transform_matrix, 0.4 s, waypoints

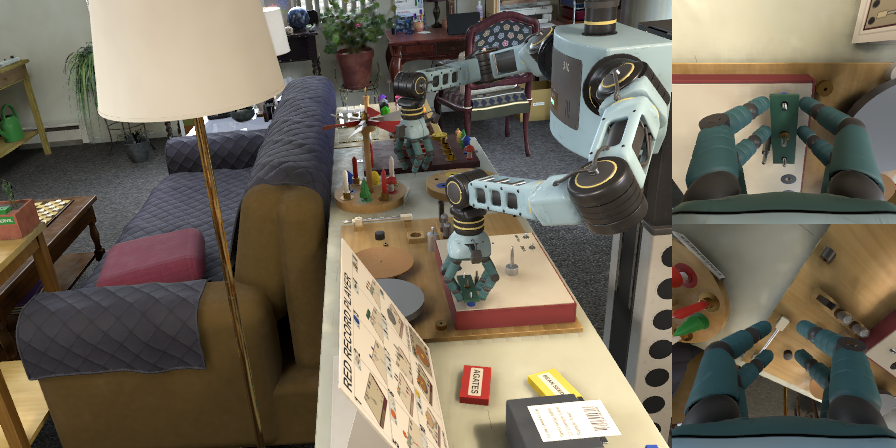R 422 -280 182, -1 0 -100, -58 81 0, 25, tips 18 -20 131, 19 21 131, -19 20 131, -19 -20 131. L 361 233 86, 0 5 -100, 100 0 0, 29, tips 19 23 131, 19 -23 131, -19 -23 131, -19 23 131. Base. Camera 547 1352 772, 6 -91 -42, -100 -2 -10
right matrix: -0.813 -0.582 -0.005 0.422 -0.582 0.813 0.000 -0.280 0.004 0.003 -1.000 0.182; gripper: 0.025; thumb: 0.018 -0.020 0.131; index: 0.019 0.021 0.131; middle: -0.019 0.020 0.131; ring: -0.019 -0.020 0.131
left matrix: 0.004 1.000 0.003 0.361 0.999 -0.005 0.048 0.233 0.048 0.002 -0.999 0.086; gripper: 0.029; thumb: 0.019 0.023 0.131; index: 0.019 -0.023 0.131; middle: -0.019 -0.023 0.131; ring: -0.019 0.023 0.131
base: 0.000 0.000 0.000

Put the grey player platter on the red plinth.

right matrix: -0.815 -0.580 -0.004 0.425 -0.580 0.815 -0.001 -0.240 0.004 0.001 -1.000 0.172; gripper: 0.045; thumb: 0.018 -0.030 0.131; index: 0.019 0.030 0.131; middle: -0.019 0.030 0.131; ring: -0.019 -0.030 0.131
left matrix: 0.004 1.000 0.003 0.369 0.999 -0.004 0.045 0.227 0.045 0.002 -0.999 0.122; gripper: 0.036; thumb: 0.019 0.026 0.131; index: 0.019 -0.026 0.131; middle: -0.019 -0.025 0.130; ring: -0.019 0.026 0.131
